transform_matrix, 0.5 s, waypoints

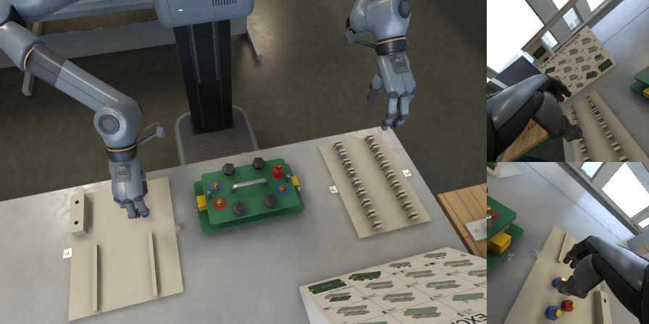R 575 -271 87, -1 0 -100, 98 -18 -1, 38, tips 17 19 123, 26 74 125, 6 74 124, -13 40 66. L 558 339 240, 18 0 -98, -98 0 -18, 67, tips 16 -5 124, 27 -88 125, 6 -88 125, -13 -40 67. Base. Camera 941 -112 803, -50 14 -86, 25 97 2
right matrix: 0.178 0.984 -0.008 0.575 0.984 -0.178 -0.002 -0.271 -0.003 -0.008 -1.000 0.087; gripper: 0.038; thumb: 0.017 0.019 0.123; index: 0.026 0.074 0.125; middle: 0.006 0.074 0.124; ring: -0.013 0.040 0.066
left matrix: 0.003 -0.984 0.181 0.558 -1.000 -0.003 -0.001 0.339 0.001 -0.181 -0.984 0.240; gripper: 0.067; thumb: 0.016 -0.005 0.124; index: 0.027 -0.088 0.125; middle: 0.006 -0.088 0.125; ring: -0.013 -0.040 0.067
base: 0.000 0.000 0.000

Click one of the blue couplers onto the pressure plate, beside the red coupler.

right matrix: 0.179 0.984 -0.006 0.575 0.984 -0.179 -0.003 -0.287 -0.004 -0.006 -1.000 0.069; thumb: 0.017 0.020 0.123; middle: 0.006 0.074 0.125; ring: -0.013 0.041 0.066
left matrix: 0.003 -0.984 0.180 0.558 -1.000 -0.003 -0.001 0.339 0.002 -0.180 -0.984 0.239; thumb: 0.017 -0.005 0.124
